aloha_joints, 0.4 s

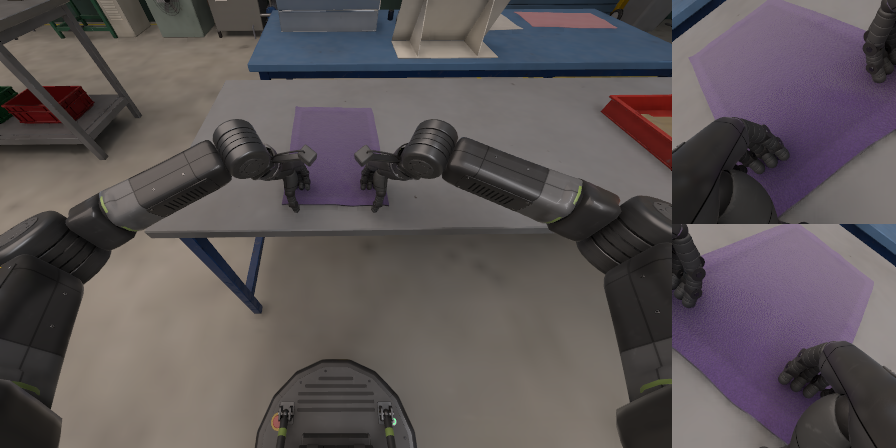R joints 82 38 -76 103 57 -69 58, 549 -85 22, -11 16 -98, 98 19 -7, 64, tips 15 7 124, 22 86 125, 4 87 125, -12 87 122, -28 88 109. L joints 76 36 -68 103 54 -74 55, 548 87 21, -11 -15 -98, -98 19 8, 63, tips 15 -8 124, 21 -86 125, 4 -87 125, -12 -87 122, -28 -89 109. Torso joints 192. Base. Head 0 46. Camera 147 0 465, 58 0 -81, 0 -100 0
[1.320, 0.636, -1.180, 1.800, 0.936, -1.299, 0.960, 0.66, 0.015, -0.008, 0.124, 0.021, -0.086, 0.125, 0.004, -0.087, 0.125, -0.012, -0.087, 0.122, -0.028, -0.089, 0.109, 1.425, 0.663, -1.323, 1.800, 0.987, -1.212, 1.014, 0.67, 0.015, 0.007, 0.124, 0.022, 0.086, 0.125, 0.004, 0.087, 0.125, -0.012, 0.087, 0.122, -0.028, 0.088, 0.109, 0.192, 0.000, 0.000, 0.000, -0.001, 0.799]

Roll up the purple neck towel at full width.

[1.260, 0.722, -1.175, 2.068, 0.891, -1.387, 1.116, 0.66, 0.015, -0.008, 0.124, 0.021, -0.085, 0.125, 0.004, -0.086, 0.125, -0.012, -0.086, 0.122, -0.028, -0.089, 0.109, 1.378, 0.748, -1.319, 2.066, 0.925, -1.303, 1.175, 0.67, 0.015, 0.007, 0.124, 0.021, 0.086, 0.125, 0.004, 0.086, 0.125, -0.012, 0.087, 0.122, -0.028, 0.088, 0.109, 0.191, 0.000, 0.000, 0.000, -0.001, 0.798]
